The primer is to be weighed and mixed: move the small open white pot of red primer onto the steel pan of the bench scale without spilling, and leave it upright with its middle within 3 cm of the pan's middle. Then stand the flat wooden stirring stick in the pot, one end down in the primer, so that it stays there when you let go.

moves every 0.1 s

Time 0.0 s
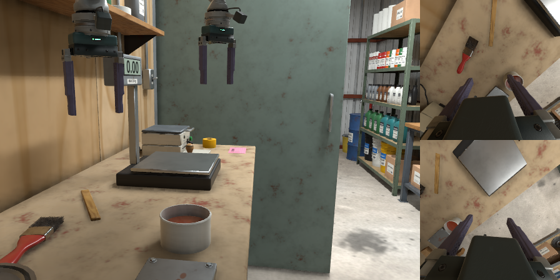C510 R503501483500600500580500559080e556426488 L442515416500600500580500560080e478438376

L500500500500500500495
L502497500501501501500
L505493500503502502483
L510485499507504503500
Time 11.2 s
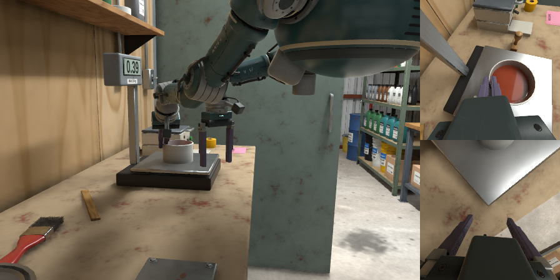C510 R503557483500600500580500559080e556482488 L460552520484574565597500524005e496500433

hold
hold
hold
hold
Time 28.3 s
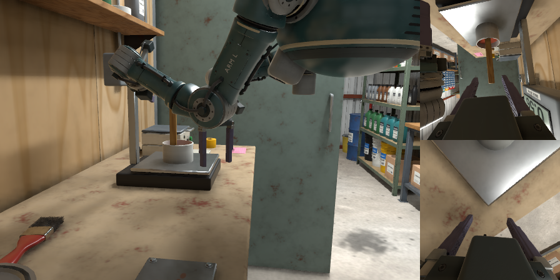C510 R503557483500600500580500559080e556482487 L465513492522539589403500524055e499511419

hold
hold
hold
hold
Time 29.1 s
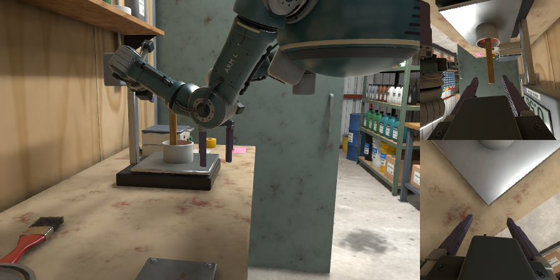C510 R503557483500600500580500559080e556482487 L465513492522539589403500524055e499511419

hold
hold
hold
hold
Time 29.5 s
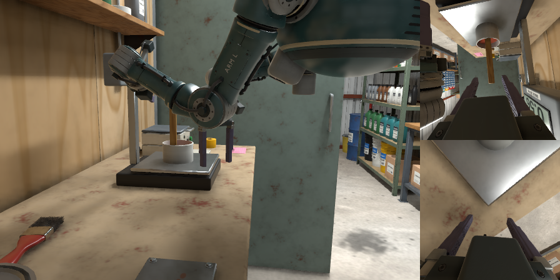C510 R503557483500600500580500559080e556482487 L465513492522539589403500524055e499511419

hold
hold
hold
hold
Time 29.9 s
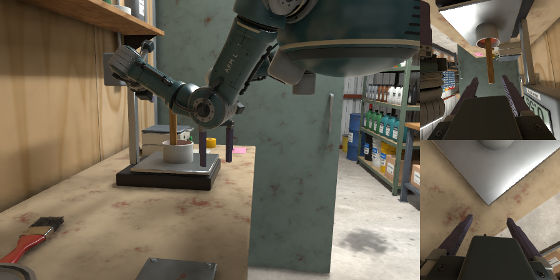C510 R503557483500600500580500559080e556482487 L465513492522539589403500524055e499511419

hold
hold
hold
hold
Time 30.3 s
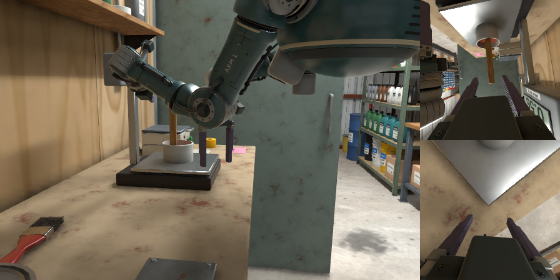C510 R503557483500600500580500559080e556482487 L465513492522539589403500524055e499511419

hold
hold
hold
hold
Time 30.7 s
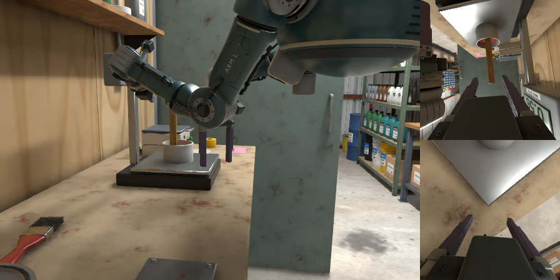C510 R503557483500600500580500559080e556482487 L465513492522539589403500524055e499511419

hold
hold
hold
hold
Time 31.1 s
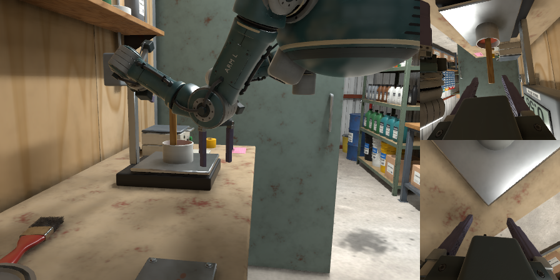C510 R503557483500600500580500559080e556482487 L465513492522539589403500524055e499511419

hold
hold
hold
hold
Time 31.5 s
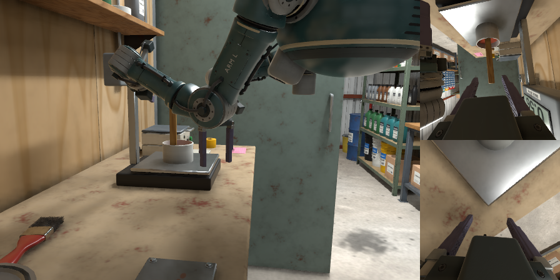C510 R503557483500600500580500559080e556482487 L465513492522539589403500524055e499511419

hold
hold
hold
hold
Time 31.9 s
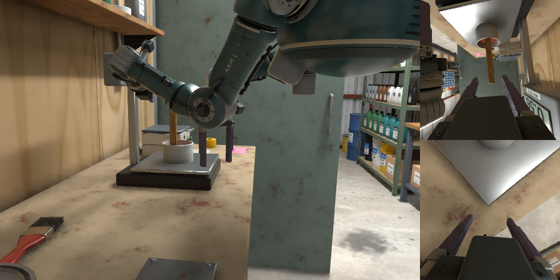C510 R503557483500600500580500559080e556482487 L465513492522539589403500524055e499511419

done
